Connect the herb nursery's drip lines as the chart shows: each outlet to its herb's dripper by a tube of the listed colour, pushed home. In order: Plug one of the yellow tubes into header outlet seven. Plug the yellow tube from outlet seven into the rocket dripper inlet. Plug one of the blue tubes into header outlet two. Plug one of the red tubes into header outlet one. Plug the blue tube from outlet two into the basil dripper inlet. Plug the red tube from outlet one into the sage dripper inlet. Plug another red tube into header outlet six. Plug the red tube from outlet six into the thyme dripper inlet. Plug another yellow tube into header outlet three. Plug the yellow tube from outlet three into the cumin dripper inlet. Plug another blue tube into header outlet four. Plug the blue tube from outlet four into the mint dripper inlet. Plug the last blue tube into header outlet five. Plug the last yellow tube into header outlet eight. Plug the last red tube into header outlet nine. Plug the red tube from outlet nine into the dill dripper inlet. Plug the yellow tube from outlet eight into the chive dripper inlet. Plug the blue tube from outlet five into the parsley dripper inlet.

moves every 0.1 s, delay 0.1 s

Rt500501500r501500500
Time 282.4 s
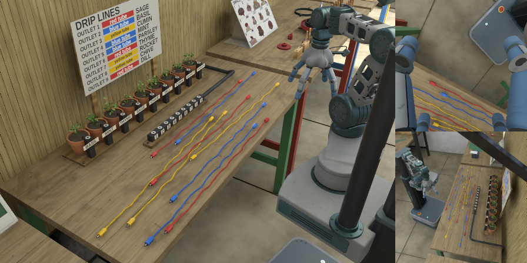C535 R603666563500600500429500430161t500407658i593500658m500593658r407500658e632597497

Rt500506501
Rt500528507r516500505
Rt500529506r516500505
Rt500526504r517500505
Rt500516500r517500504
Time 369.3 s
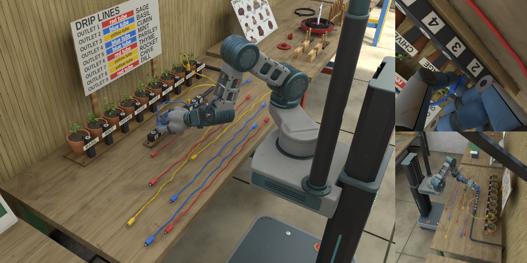C535 R458708565426546548448504415003t500480659i483500623m500502650r523500594e530616528

hold
R498502500498500498500
R497504500497500496500
R497504499498500496500
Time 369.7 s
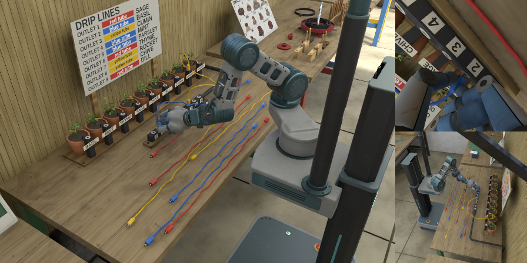C535 R458708565426548548448504415003t500480659i483500623m500502650r523500594e530616529

R497505499500499496500
R498507498503499499500
R500508497505500503500
R501508496503500506500
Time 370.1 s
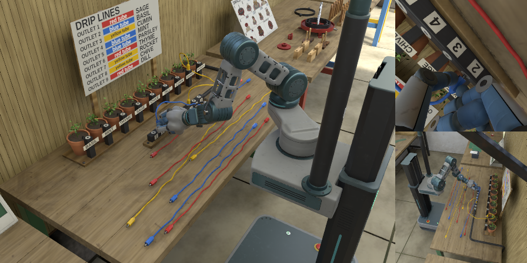C535 R458708565427548549448508415003t500481659i483500623m500502650r523500594e529615529

R502508498499499508500
R501507500494499505500
R499506501492500499500
R497507501495500496500
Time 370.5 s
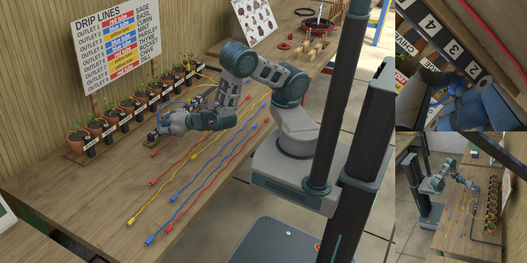C535 R459709565423543548448502415003t500481659i483500623m500502650r523500594e529621526

R497510499500499496500
R498510498502499497500
R498507498
R498502499
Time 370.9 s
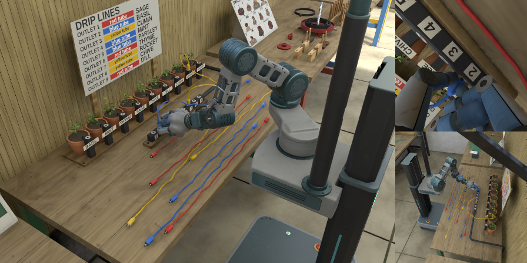C535 R459710565425545548448505415003t500481659i483500623m500503650r523500594e528619527

R498499499
R497498499
R497498498499500500500
R498499498
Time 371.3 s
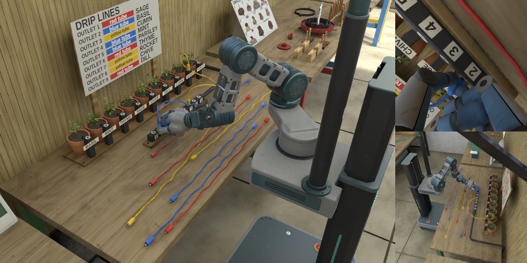C535 R459710565426546548448505415003t500481659i483500623m500503650r523500594e529618528

hold
hold
Rt500493498m500489492
hold
R498499499t500493498
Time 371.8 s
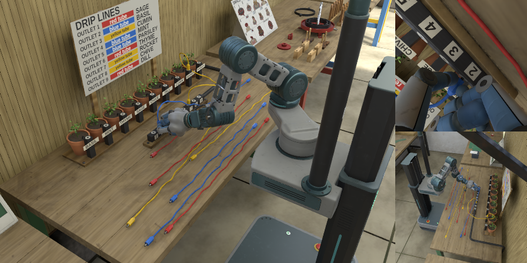C535 R458710565426547548448504415004t500479659i483500623m500502650r523500594e529617528

Rt500493497
Rt500493497m500493494
Rt500492497m500493494
Rt500489502m500493494
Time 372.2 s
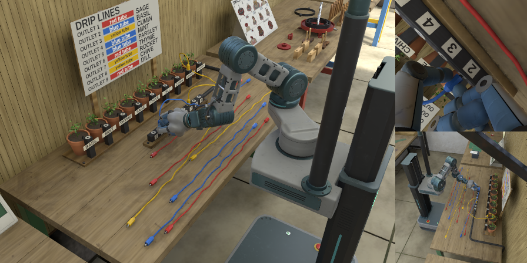C535 R458709564425546548448504415009t500469655i483500623m500496645r523500594e529617528

Rt500493503m500492493
Rt500496503m500492493
Rm500492493
Rm500491493
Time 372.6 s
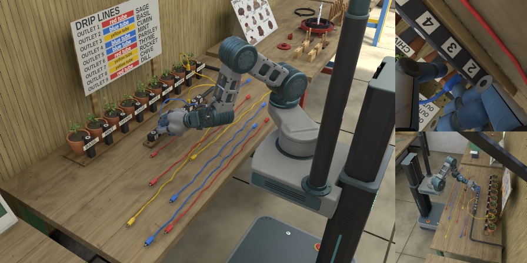C535 R458709564425546547448504415017t500459657i483500623m500495644r523500594e529617528

Rm500491492
hold
R500500501
R499498498m500491492
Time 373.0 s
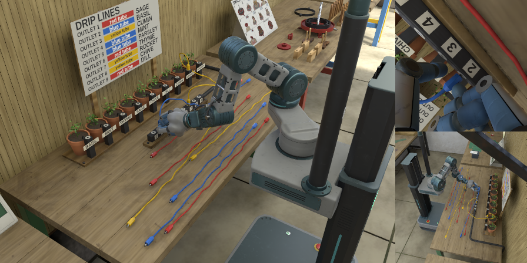C535 R458709564425546547448504415017t500459658i483500622m500495644r523500594e529617528

R498498497m500491492
R498499498m500491492
Rt500502500
R500500502t500503500
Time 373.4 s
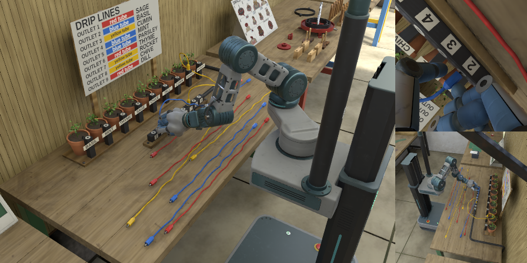C535 R457709563425546548448504415016t500459658i483500622m500494643r523500594e529617527

R501500502t500503500
hold
Rt500501500
Rm500491492
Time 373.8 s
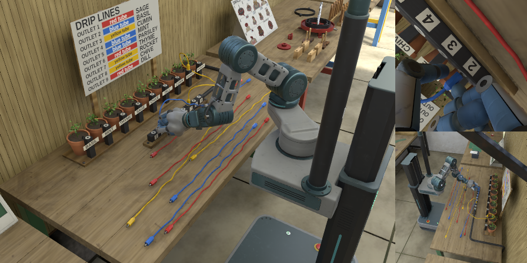C535 R457709564425546548448504415012t500463658i483500622m500494643r523500594e529617528

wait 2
Rt500508502m500491491
hold
Rt500510501
Rt500513498
Rt500514498
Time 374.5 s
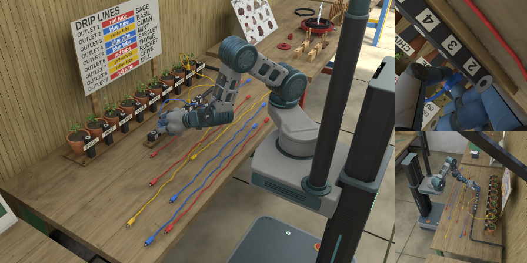C535 R457709564425546548448504415006t500469660i483500622m500494643r523500594e529617528

Rt500515497m500490491
Rt500517495
Rt500521491
Rt500522491m500490491
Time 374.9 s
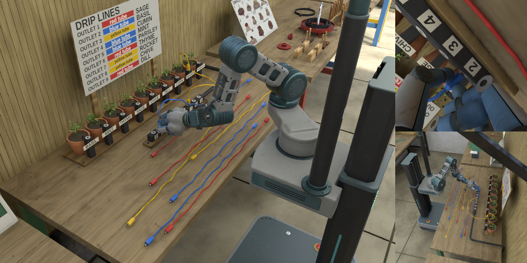C535 R457709564426546548448504415004t500472661i483500622m500495644r523500594e529617528

hold
hold
hold
hold
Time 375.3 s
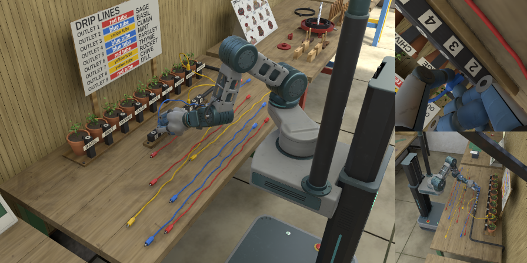C535 R457708564426546548448505415004t500474661i483500622m500496645r523500594e529617528

hold
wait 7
R500500500
R502500501
hold
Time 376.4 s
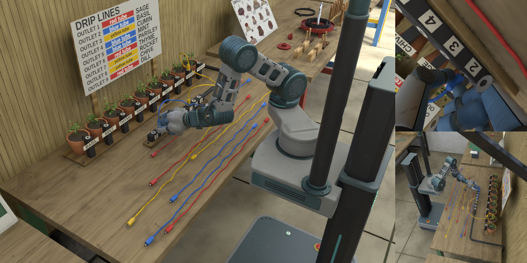C535 R458708564426546548448504415004t500475661i483500623m500497645r523500594e529617528

hold
hold
R500500499503497496500
R499501498506495493500
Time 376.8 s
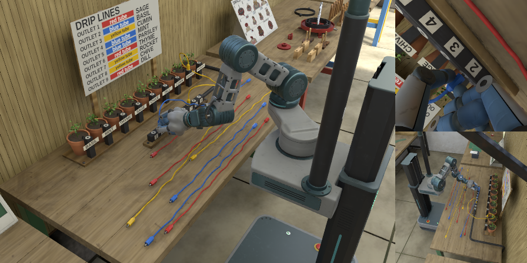C535 R458708564425547548448505414004t500475661i483500623m500498645r523500594e529617528

R499501498505496494500
Re504500502
hold
R500500500
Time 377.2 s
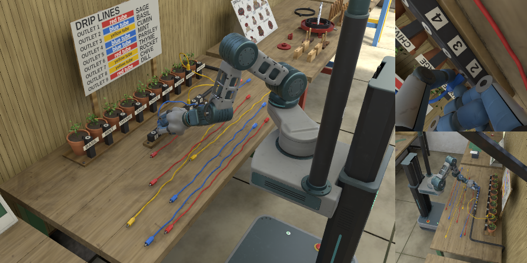C535 R458709564427549547453513413004t500475661i483500623m500498645r523500594e529615529

hold
hold
hold
R500503500
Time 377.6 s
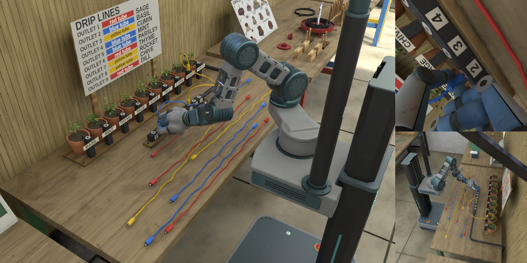C535 R458709564427549547453513413004t500475661i483500623m500498645r523500594e530615529

R500505500
R500507500
R500509500
R500510500
